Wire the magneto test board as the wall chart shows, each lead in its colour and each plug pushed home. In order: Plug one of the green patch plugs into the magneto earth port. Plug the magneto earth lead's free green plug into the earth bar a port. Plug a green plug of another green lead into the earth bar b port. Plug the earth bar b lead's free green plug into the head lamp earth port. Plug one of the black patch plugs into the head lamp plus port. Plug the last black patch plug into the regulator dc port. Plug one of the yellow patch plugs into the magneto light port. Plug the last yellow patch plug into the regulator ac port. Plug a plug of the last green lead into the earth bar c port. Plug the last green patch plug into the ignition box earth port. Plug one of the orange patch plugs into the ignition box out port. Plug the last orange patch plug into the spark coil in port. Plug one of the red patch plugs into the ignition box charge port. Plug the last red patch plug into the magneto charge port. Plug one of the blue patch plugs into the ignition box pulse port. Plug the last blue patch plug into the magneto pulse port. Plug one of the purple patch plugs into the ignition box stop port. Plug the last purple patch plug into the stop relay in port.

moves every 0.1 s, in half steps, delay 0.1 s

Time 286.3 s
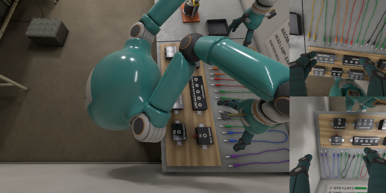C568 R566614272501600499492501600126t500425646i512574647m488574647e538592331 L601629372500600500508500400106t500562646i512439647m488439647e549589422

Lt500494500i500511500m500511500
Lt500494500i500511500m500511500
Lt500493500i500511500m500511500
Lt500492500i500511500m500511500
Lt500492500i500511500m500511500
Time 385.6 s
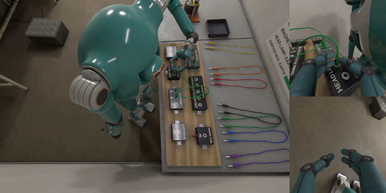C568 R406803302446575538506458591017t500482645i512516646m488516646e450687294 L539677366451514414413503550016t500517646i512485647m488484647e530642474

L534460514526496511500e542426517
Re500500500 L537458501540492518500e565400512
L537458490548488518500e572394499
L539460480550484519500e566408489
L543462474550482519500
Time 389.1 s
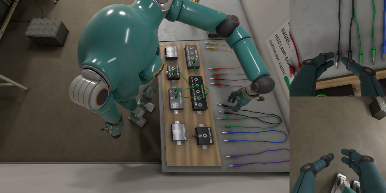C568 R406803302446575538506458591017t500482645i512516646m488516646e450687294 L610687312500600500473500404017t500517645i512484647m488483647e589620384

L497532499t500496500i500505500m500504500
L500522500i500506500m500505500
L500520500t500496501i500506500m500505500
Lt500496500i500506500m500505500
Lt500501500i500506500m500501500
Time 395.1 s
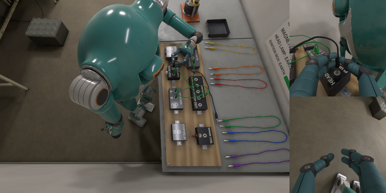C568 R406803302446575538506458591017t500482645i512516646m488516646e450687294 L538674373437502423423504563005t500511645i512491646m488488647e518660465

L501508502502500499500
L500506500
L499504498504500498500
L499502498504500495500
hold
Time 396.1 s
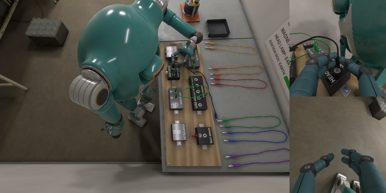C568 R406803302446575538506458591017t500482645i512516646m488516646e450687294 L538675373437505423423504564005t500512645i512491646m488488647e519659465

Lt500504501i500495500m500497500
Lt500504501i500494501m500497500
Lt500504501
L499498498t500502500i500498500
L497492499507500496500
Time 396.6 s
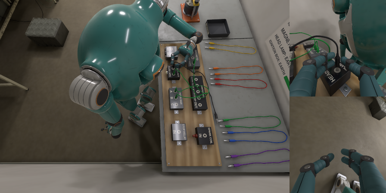C568 R406803302446575538506458591017t500482645i512516646m488516646e450687294 L538676373437506423423504564014t500516646i512485647m488485647e519659465

L496488497513500491500t500495500i500505500m500504500
L497492499512500492500m500505500
Lt500495500i500505500m500505500
L500502500t500500499i500506500m500500499
L500504500t500498499i500501499m500503499
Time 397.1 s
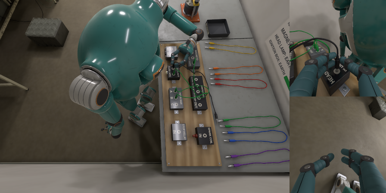C568 R406803302446575538506458591017t500482645i512516646m488516646e450687294 L538674373437514423423503564008t500513646i512489647m488486647e520656467

Lt500485493i500511495m500513495
Lt500472485i500520489m500523490
L500504500t500464476i500528484m500530484
L500508500t500466477
L500512500
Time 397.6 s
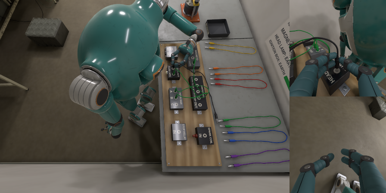C568 R406803302446575538506458591017t500482645i512516646m488516646e450687294 L538675373437514423423503564004t500510644i512490646m488488647e520657467

L500516500
L498518501
L497520499
L498518501
L501516502
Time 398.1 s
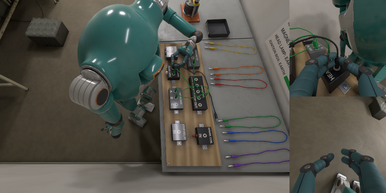C568 R406803302446575538506458591017t500482645i512516646m488516646e450687294 L538678373437514423423503564004t500510644i512490646m488488647e519658466

L500514500
L498516501
hold
hold
L498508501t500470481i500525486m500527486
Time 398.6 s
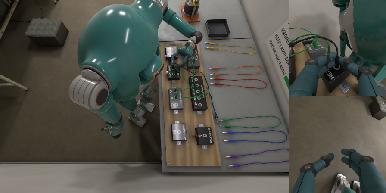C568 R406803302446575538506458591017t500482645i512516646m488516646e450687294 L538678373437513423423504564004t500510644i512490646m488488647e519658466

L501500502t500484491i500513493m500515493
L504498507t500501500i500499499m500502499
L511494512t500507501i500494500m500497500
L523482522t500508501i500494500m500497499
L533470526498502496500t500507501
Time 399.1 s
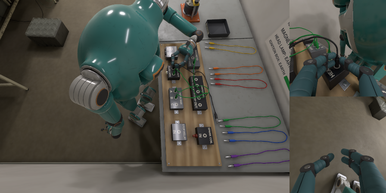C568 R406803302446575538506458591017t500482645i512516646m488516646e450687294 L540676375437514423423503564013t500515645i512485646m488485646e520656467

L534464514495504478500t500502500i500498500m500498500
L531462500494508458500
L528462485493512447500t500499500
L528462477491516444500
L531464468492518441500
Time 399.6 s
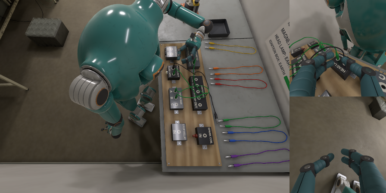C568 R406803302446575538506458591017t500482645i512516646m488516646e450687294 L548667375439533428436534569017t500517645i512484646m488483646e530653468

L531468464493520443500
L529472460493524447500
L531474455495526446500
L532478452496528448500
L533480450497530450500
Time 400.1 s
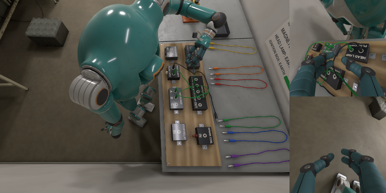C568 R406803302446575538506458591017t500482645i512516646m488516646e450687294 L556660365447557437473559576017t500517645i512484646m488483646e545650462

L531482446498532452500
L532484443499532453500
L534486442501534454500
L534490440503536458500
L535492437502538461500
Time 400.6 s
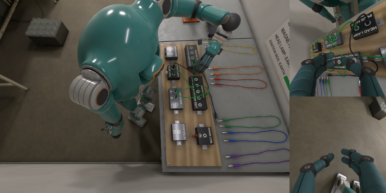C568 R406803302446575538506458591017t500482645i512516646m488516646e450687294 L566657348461579453530559575017t500517645i512484646m488483646e572643441

L534494435505540461500
L534498435506540463500
L535502433507540465500
L535506433509540469500e540456415
L535508433510540470500e534450417
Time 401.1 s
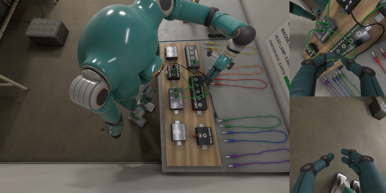C568 R406803302446575538506458591017t500482645i512516646m488516646e450687294 L576657331475592471573538557017t500517645i512484646m488483646e586635415

L539512431510542470500
L538520429511542474500e519462409
L536524430512542476500e514454412
L536530430513542478500e503464413
L536540430514540479500
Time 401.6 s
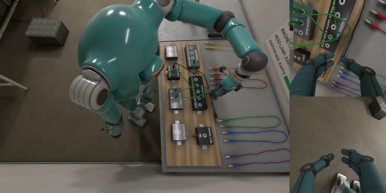C568 R406803302446575538506458591017t500482645i512516646m488516646e450687294 L586663312490599489596513525017t500517645i512484646m488483646e590623391

L533552436515538481500
L527560448511530486500
L522566460506520490500
L512564476
L505554488501502497500
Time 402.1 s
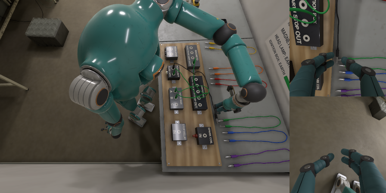C568 R406803302446575538506458591017t500482645i512516646m488516646e450687294 L593679299500600500600500503017t500517645i512484646m488483646e585625374

L503534496
hold
hold
hold
L498510496t500496500i500503500m500504500
L495522494498502501500i500504500
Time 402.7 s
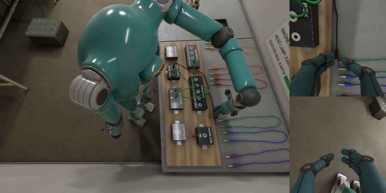C568 R406803302446575538506458591017t500482645i512516646m488516646e450687294 L593683299500600500600500503016t500517645i512484646m488484646e584627373

L492528493t500496500i500504500m500505500
L495526496500502500500t500496500i500504500m500505500
L498522496t500499500i500501500m500501500
L499520498t500496498i500503499m500503499
L500518500t500499500i500501500m500501500
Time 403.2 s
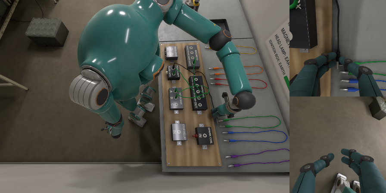C568 R406803302446575538506458591017t500482645i512516646m488516646e450687294 L592690297500600500600500501006t500512645i512488646m488489646e583630372

L501514502t500497499i500503499m500503499
L506508512t500495498i500504498m500505498
L513504525t500497499i500502499m500503499
L518502531
L518500531
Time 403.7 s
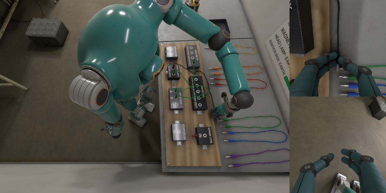C568 R406803302446575538506458591017t500482645i512516646m488516646e450687294 L593692300500600499600500501001t500509644i512491645m488491646e583631374

L513492520
L505480509
L499472503t500501500i500500501m500499500
L498470505t500507501i500494501m500493501
L498470505t500509501i500493501m500492501
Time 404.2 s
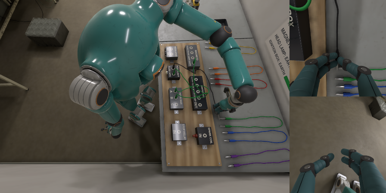C568 R406803302446575538506458591017t500482645i512516646m488516646e450687294 L596688304500600499600500501000t500508644i512491645m488493645e585630379

L498472505t500507501m500493501
L499484503t500504501
hold
L500500500
hold
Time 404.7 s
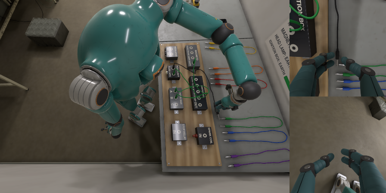C568 R406803302446575538506458591017t500482645i512516646m488516646e450687294 L595683305500600499600500501015t500517645i512484646m488484647e587627380

L500504500
L499528503501496502500
L500552504501494502500
L499550503
L500534500t500496500i500504500m500504500
L500524500t500495500m500505500
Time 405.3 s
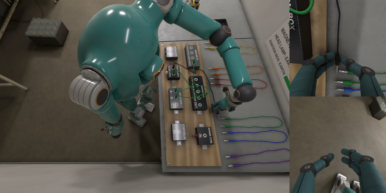C568 R406803302446575538506458591017t500482645i512516646m488516646e450687294 L595692306499600500600501504015t500517645i512484646m488484647e585632380

L500518500t500495500i500504500m500505500
L498516501t500495500i500504500m500505500
Lt500501500i500504500m500501500
L498516501i500505500
Lt500494498i500503499m500504499
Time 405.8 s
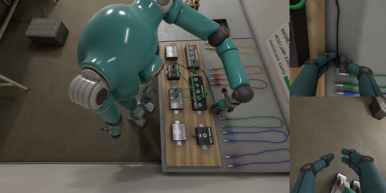C568 R406803302446575538506458591017t500482645i512516646m488516646e450687294 L595693305500600499600500504008t500514646i512490647m488487647e585632380

Lt500484494i500509496m500511496
Lt500476488i500515492m500518492
Lt500477488i500516492m500518492
L499508503t500480490i500514493m500516493
L499500503t500482491i500512494m500514494
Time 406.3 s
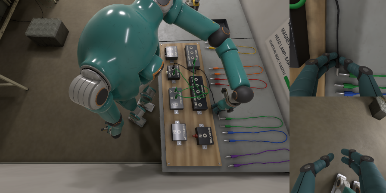C568 R406803302446575538506458591017t500482645i512516646m488516646e450687294 L595693305500600499600500504004t500511644i512491646m488489646e585632380

L499486503t500484493i500511495m500513495
L499470503500498500500t500485493
L497448504i500510495m500512495
L493432508501498502500t500486494i500510496
L489420519497490508500m500512496e517464525
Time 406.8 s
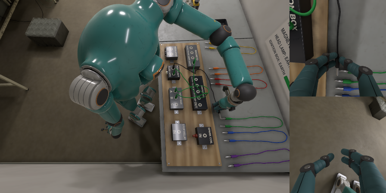C568 R406803302446575538506458591017t500482645i512516646m488516646e450687294 L595685306499600499600501505005t500511645i512491646m488488646e587628381

L484414531492478515500i500510496
L478418540490470521500
L474428547491466527500
L471436553492464529500t500487494i500510496m500512495
L467444555493462530500
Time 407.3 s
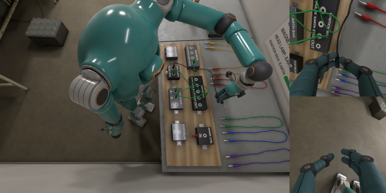C568 R406803302446575538506458591017t500482645i512516646m488516646e450687294 L589663316483598490594519528005t500511645i512490646m488488647e590624396

L466454558495462534500
L467460559496462536500
L466466560499462537500
L465470563501462538500
L463478564502464539500
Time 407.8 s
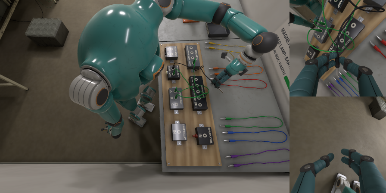C568 R406803302446575538506458591017t500482645i512516646m488516646e450687294 L581652330462590478572544554005t500511645i512490646m488488647e589626412

L463482564505466540500
L461486565506468542500
L461488565508470541500e466500587
L462492567508470543500
L460496567511472544500
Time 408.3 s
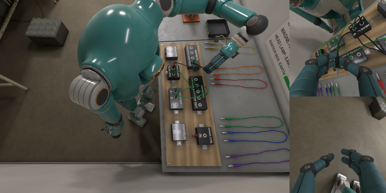C568 R406803302446575538506458591017t500482645i512516646m488516646e450687294 L570647348441573466531560574005t500511645i512490646m488488647e582628435

L460502567512474546500
L459504566512476546500
L460508567515478546500
L459512568516480545500
L459518568516484545500
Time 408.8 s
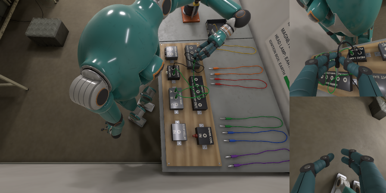C568 R406803302446575538506458591017t500482645i512516646m488516646e451687294 L558647368424546455483552583005t500511645i512490646m488488647e565624461

L459522568517486547500
L459526568517488547500e450482543
L459530568516490545500e452484538
L459538566517494543500e460496527
L462544562516496541500e465504520
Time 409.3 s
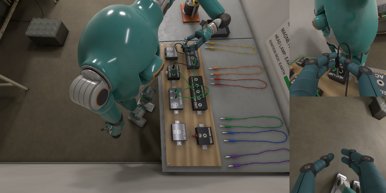C568 R406803302446575538506458591017t500482645i512516646m488516646e451687294 L547652384416521450457528586005t500511645i512490646m488488647e553621471

Re497500499 L466544553514498536500
L471542544511498526500
L477538534507500514500
L484532526504502507500
L491520513
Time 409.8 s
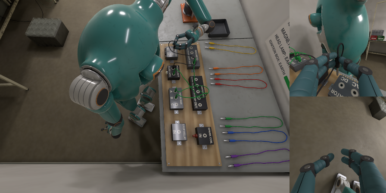C568 R406803302446575538506458591017t500482645i512516646m488516646e450687294 L539662398414503449449505586005t500511645i512490646m488488647e545623475

hold
hold
hold
L504518503501500497500
L507534505
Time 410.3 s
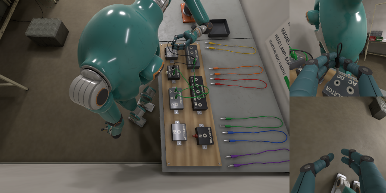C568 R406803302446575538506458591017t500482645i512516646m488516646e450687294 L538666400414503450450504587005t500511645i512490646m488488647e545625475

L504530503
L496522497
L493514495
L494512496499498498500
L500512500
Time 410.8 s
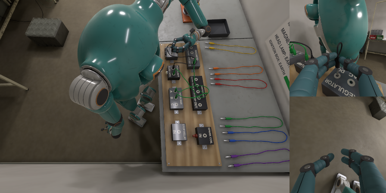C568 R406803302446575538506458591017t500482645i512516646m488516646e450687294 L538672399414503449450505586005t500511645i512490646m488488647e544630474

L505516504500500500500
L506514504
L503512501
hold
L500506500503500496500
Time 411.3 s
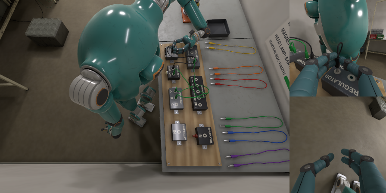C568 R406803302446575538506458591017t500482645i512516646m488516646e450687294 L538675400414503449449505586004t500511645i512491646m488488647e544633473

L500504500
L497502499503500496500
L497502499503500496500
hold
hold
